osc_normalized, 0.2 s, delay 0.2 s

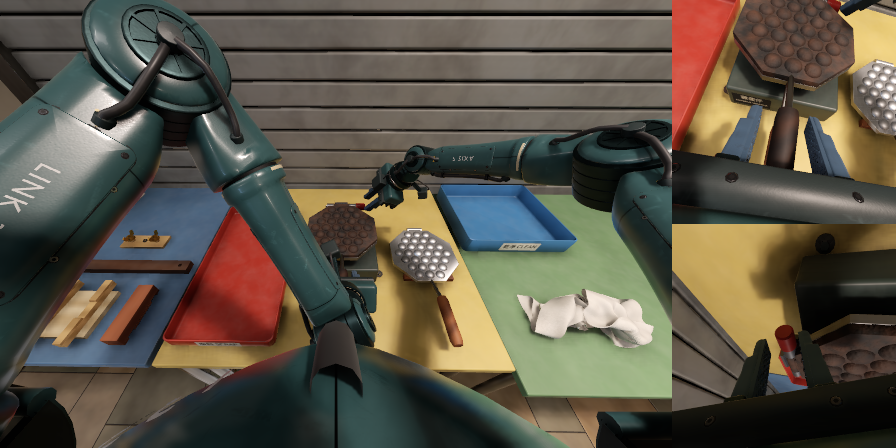R 641 -99 136, 31 47 -83, -94 1 -34, 31. L 371 -10 151, 76 0 -65, -1 -100 -1, 46. Base. Head 0 45. Camera 111 0 567, 71 0 -70, 0 -100 0

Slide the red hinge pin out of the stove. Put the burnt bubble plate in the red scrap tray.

[0.023, 0.032, -0.054, 0.000, 0.000, 0.000, 0.44, -0.002, 0.002, -0.008, 0.000, -0.011, 0.001, 0.17, 0.000, 0.000, 0.000, 0.000, 0.000]
